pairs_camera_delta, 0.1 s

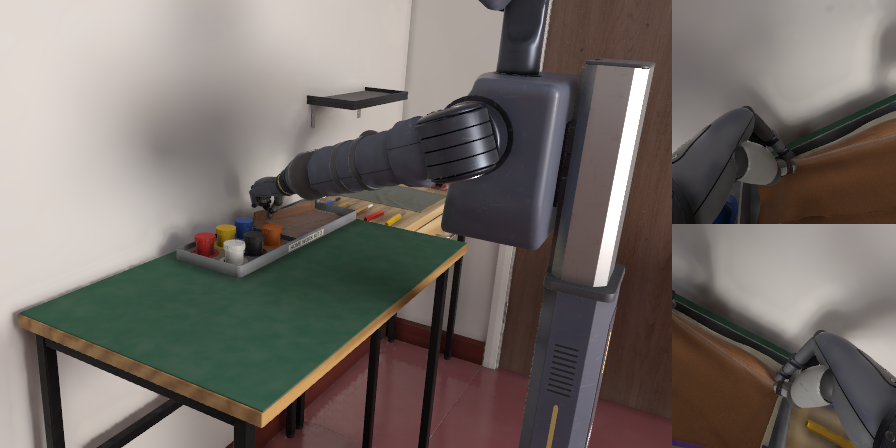R -58 -71 1819, -29 94 18, -85 -34 40, 0, tips 14 41 124, 17 51 126, 7 45 63, -10 43 56, -22 42 51. L -178 -34 1671, -16 74 65, 81 48 -34, 0, tips 13 -37 126, 17 -49 125, 6 -45 63, -10 -43 56, -22 -42 51. Base. Camera 541, 5 -95 -31

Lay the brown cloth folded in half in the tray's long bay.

R: position x=-1 y=-1 z=+0 rotation rx=+0.1 ry=+0.0 rz=+0.0 thumb thumb_x=+5 thumb_y=+29 thumb_z=-14 index index_x=+5 index_y=-28 index_z=-16 middle middle_x=+0 middle_y=+0 middle_z=+0 ring ring_x=-1 ring_y=+0 ring_z=+0 little little_x=+0 little_y=+0 little_z=+0 | L: position x=-2 y=+0 z=+1 rotation rx=-0.2 ry=+0.1 rz=-0.4 thumb thumb_x=+4 thumb_y=-23 thumb_z=-9 index index_x=+3 index_y=+19 index_z=-9 middle middle_x=+0 middle_y=+0 middle_z=+0 ring ring_x=+0 ring_y=+0 ring_z=+0 little little_x=+1 little_y=+1 little_z=+1 | base forward=+0 left=+0 turn_left=+0.0
